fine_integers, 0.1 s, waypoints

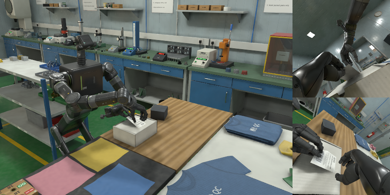R 612 -28 969, 1 5 -100, 22 97 5, 33, tips 15 23 124, 21 71 125, 4 71 126, -13 72 121, -28 74 110. L 519 1 951, 95 4 -32, -32 -1 -95, 0, tips 15 -42 124, 21 -53 125, 4 -53 125, -12 -48 121, -28 -50 109. Base. Camera 1551 -1046 1659, -61 71 -36, 76 65 1
61225,-2806,96916,3432,31166,736,3330,1451,2289,12448,2118,7124,12523,378,7114,12553,-1262,7160,12135,-2799,7382,10958,51941,55,95127,-14682,14087,-10104,0,1547,-4196,12396,2135,-5273,12545,383,-5323,12497,-1197,-4784,12084,-2781,-5046,10924,0,0,0

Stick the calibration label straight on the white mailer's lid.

60849,-1265,96274,1552,31402,388,3325,1458,2358,12450,2114,7154,12521,381,7053,12554,-1266,7166,12132,-2800,7399,10958,51754,73,94663,-15210,14569,-9722,31,1714,-5206,12053,2051,-4476,12238,413,-4931,12301,-1192,-4762,12072,-2757,-5099,10919,11,1,3
